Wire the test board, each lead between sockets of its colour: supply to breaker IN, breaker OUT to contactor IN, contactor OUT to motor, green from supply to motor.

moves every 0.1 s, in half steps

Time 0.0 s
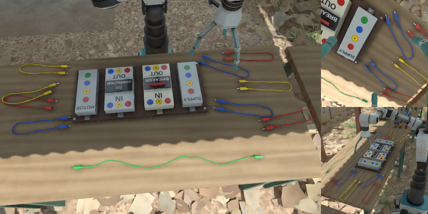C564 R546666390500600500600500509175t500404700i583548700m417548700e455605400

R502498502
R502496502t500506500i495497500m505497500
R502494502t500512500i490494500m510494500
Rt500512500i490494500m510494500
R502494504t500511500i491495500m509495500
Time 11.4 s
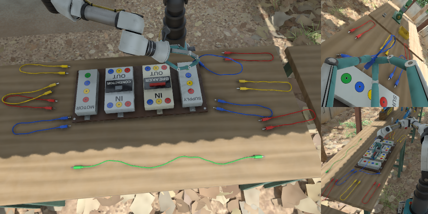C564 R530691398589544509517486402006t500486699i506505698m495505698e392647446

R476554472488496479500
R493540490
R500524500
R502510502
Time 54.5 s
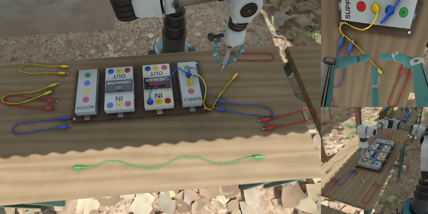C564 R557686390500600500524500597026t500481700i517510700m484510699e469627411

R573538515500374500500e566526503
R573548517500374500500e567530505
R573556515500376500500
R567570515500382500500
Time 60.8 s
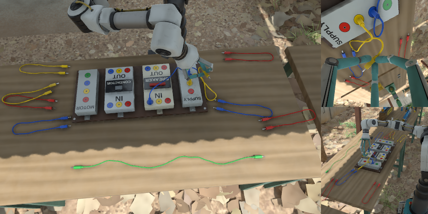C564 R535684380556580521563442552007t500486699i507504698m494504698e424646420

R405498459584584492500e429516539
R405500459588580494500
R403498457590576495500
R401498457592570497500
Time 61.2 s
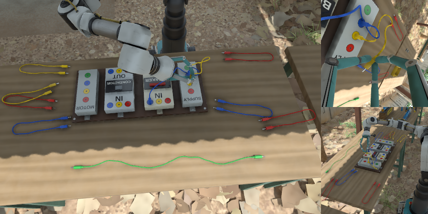C564 R521683374570566526570429492007t500486699i507504698m494504698e414649426

R397500457594566499500
R392504456596560499500e479508516
R388514454596554501500e491508509
R388528454594548501500e504512502
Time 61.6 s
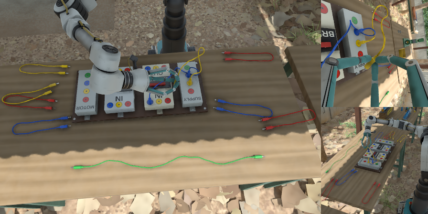C564 R506683367581550530557447437007t500486699i507504698m494504698e410650430

R409554463584540502500e518524493
R434576473570530501500e529536490
R465582487546520501500e527538490
R484574495e525534490
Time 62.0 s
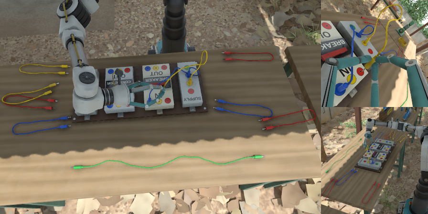C564 R494692362587537532542478412007t500486699i507504698m494504698e412654429

R496550502
Rt500512497i490494496m509494496
hold
hold
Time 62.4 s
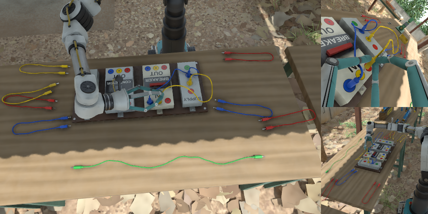C564 R493698362588536532540481410007t500486699i506505698m495505698e413657429

hold
hold
hold
R504504500
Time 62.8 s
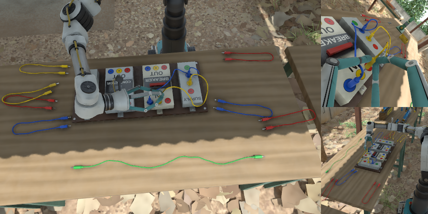C564 R493698362588536532541481411007t500487699i506506698m495506698e413657429

R504512498498498500500
R504516498
R504516500
R502514500
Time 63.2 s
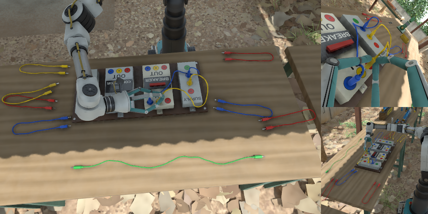C564 R493700361587536533541481411007t500487699i506506698m495506698e415658428

R500510502
R494506500t500514495i488491494m510491495
R488502499t500515495i487490494m512490494
R484498495t500517494i485489493m514489493
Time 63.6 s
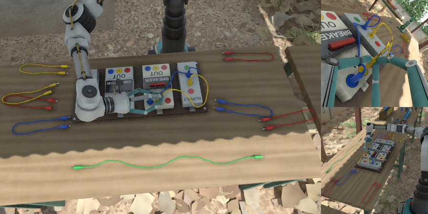C564 R492702361587536533541481411006t500487699i506506698m496505698e415658428

R482500495
R486502495
R492504497
R496506498
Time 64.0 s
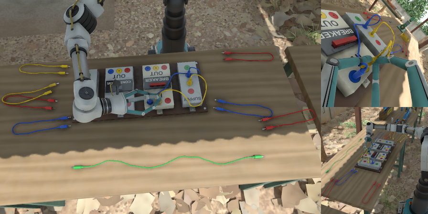C564 R490702360587536533541481411005t500487699i506506698m497505698e416658427

R498508502
R500510502
R500510504
hold
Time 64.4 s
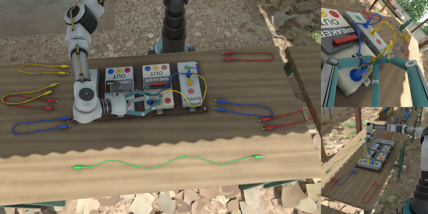C564 R490703360587536533541481411005t500488699i506506698m497505697e417659427

hold
R500504502
hold
hold
R502500502
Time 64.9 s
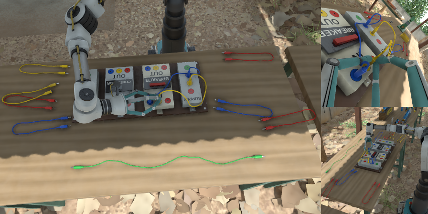C564 R490703360587536533541481411005t500488699i506506698m497505697e417659427

R504494502498500504500t500511496i491492495m506493496
R506486504495502520500t500501499i501498499m496499500
R508478505489506541500t500495500i509502501m488503502e457450515
R513468511481510568500t500495500i510503501m487504502e441418522
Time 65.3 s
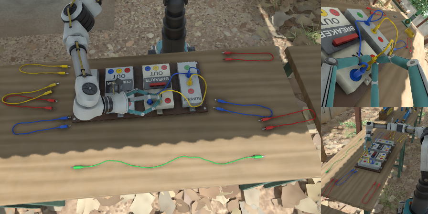C564 R490703360583547530542483411015t500484699i511507698m489506699e414657428

R517460515475514590500t500496501i510503502
R521460518470516607500i504502501m497502501
R525466518466518613500i500500501
R529472516466518611500t500501500i499500500m501500500
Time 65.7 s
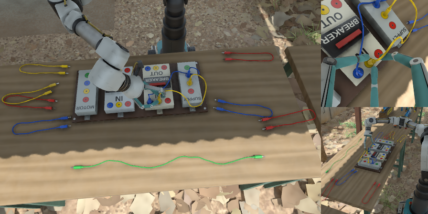C564 R491701361548586516542494409025t500481700i517509700m484509700e409640429

R527478512469518603500e567408459
R523484510474514584500
R517490507479512566500t500504500i497498500m503498500
R510494505487508541500t500505500i495497500m504497500
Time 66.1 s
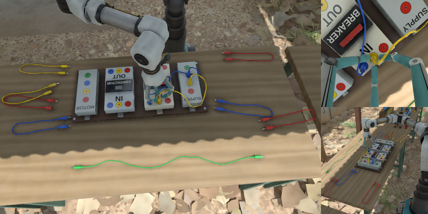C564 R491700362506600502536500407020t500484700i514508700m486508700e418628424

R504496504492504523500t500502500i498499500m501499500
Rt500506498i493496498m507496498
R500498502t500503500i498499500m502499500
Rt500504500i496498500m504498500
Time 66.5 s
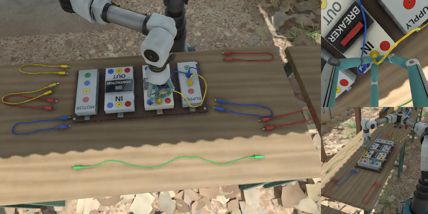C564 R491699362500600500535500406008t500489699i509505699m491505699e421626422

Rt500501500i498499500m502499500
Rt500508497i489494496m511494496
Rt500501500i498499500m501499500
R502502504t500506498i492496497m507496497
R502508504t500511496i486492494m513493494
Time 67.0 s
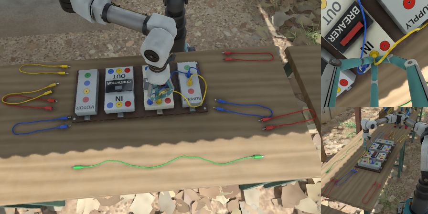C564 R491699361500600500535500406004t500491699i507504699m493504699e421626422

R502518504t500513495i484491492m516491493
R500526504t500513495i483490492m516491493
R498532504t500515495i481489492m518490492
R498534504
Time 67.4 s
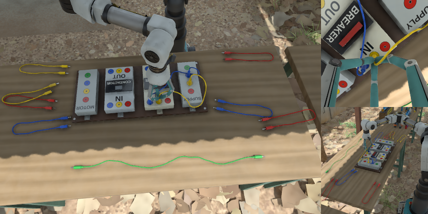C564 R491701362500600499535499406001t500493698i506504698m494503698e421627422

R498528504i481489492
hold
hold
hold
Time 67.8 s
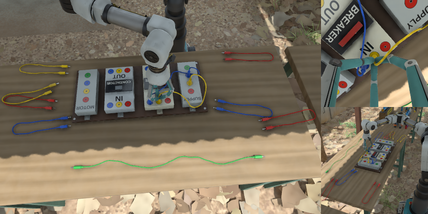C564 R491702362500600499535499406001t500494698i506504698m493503698e421628422

R502510502t500512495i484490493m516492493
R504490502t500505498i492495497m508496497
R504462502t500492501i506503501m495504501
R506428506498500500500t500488502i511506502m490507502e500464504
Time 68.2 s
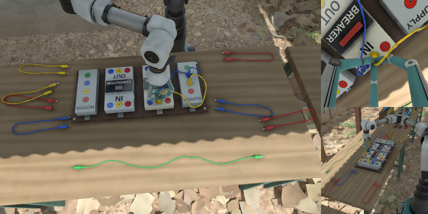C564 R491701362500600500535500406004t500492698i507504698m492503698e422627422

R519390517t500487502i512506502m490508502e504446506
R539370535498504500500t500494501i507503501m494504501e514432505
R571388561500506500500t500499500i501501500
R602420585500510500500i499500500
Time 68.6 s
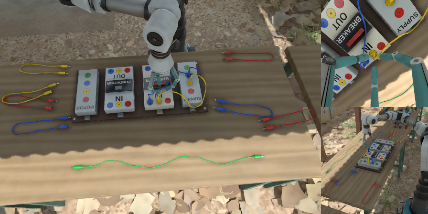C564 R495684365500600498534499406027t500480700i517510700m483510700e423618422

R622456603500510500500
R634480610500512500500
R637496616502512500500e569478479
R639502618502514500500
